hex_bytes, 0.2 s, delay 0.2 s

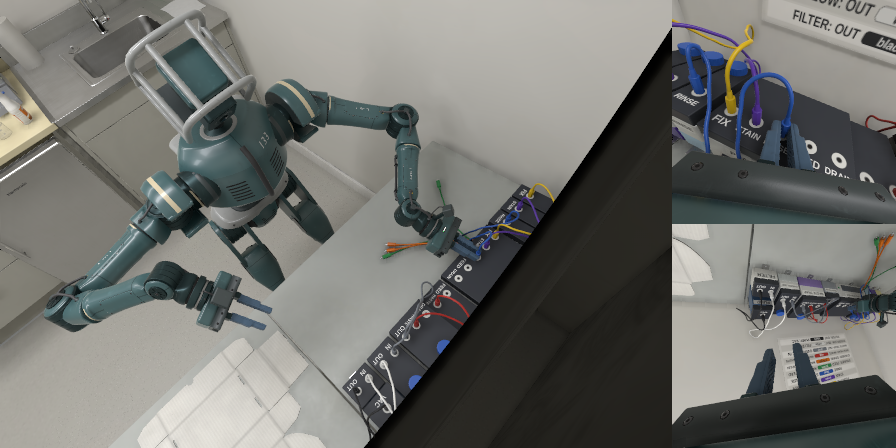R -293 718 257, 79 58 -22, 27 -1 96, 25. L 204 923 470, 79 40 -46, -50 0 -87, 11. Base. Camera 1039, -16 82 54, 98 19 0

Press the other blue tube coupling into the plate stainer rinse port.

800800800800800800C538188007F6800800800FF3800800800
